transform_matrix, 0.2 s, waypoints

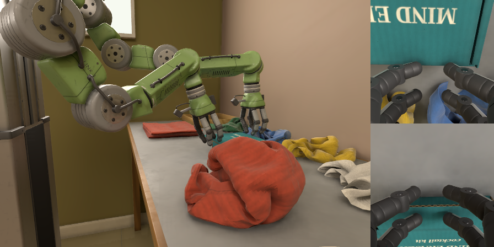R 444 -12 79, 35 1 -94, -2 100 0, 24, tips 18 -20 146, 18 20 146, -18 20 147, -18 -20 147. L 654 54 83, 11 1 -99, -2 100 0, 23, tips 18 20 146, 18 -19 146, -18 -20 147, -18 20 147. Base. Camera 148 -660 241, 30 94 -16, 95 -30 0
right matrix: -0.938 -0.020 0.347 0.444 -0.019 1.000 0.005 -0.012 -0.347 -0.002 -0.938 0.079; gripper: 0.024; thumb: 0.018 -0.020 0.146; index: 0.018 0.020 0.146; middle: -0.018 0.020 0.147; ring: -0.018 -0.020 0.147
left matrix: -0.994 -0.021 0.111 0.654 -0.020 1.000 0.007 0.054 -0.111 0.004 -0.994 0.083; gripper: 0.023; thumb: 0.018 0.020 0.146; index: 0.018 -0.019 0.146; middle: -0.018 -0.020 0.147; ring: -0.018 0.020 0.147
base: 0.000 0.000 0.000

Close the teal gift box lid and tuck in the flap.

right matrix: -0.938 -0.019 0.345 0.444 -0.019 1.000 0.004 -0.012 -0.345 -0.003 -0.939 0.066; index: 0.018 0.019 0.146; ring: -0.018 -0.020 0.146
left matrix: -0.994 -0.030 0.108 0.652 -0.029 1.000 0.008 0.055 -0.109 0.005 -0.994 0.070; gripper: 0.024; thumb: 0.018 0.020 0.147; index: 0.018 -0.020 0.147
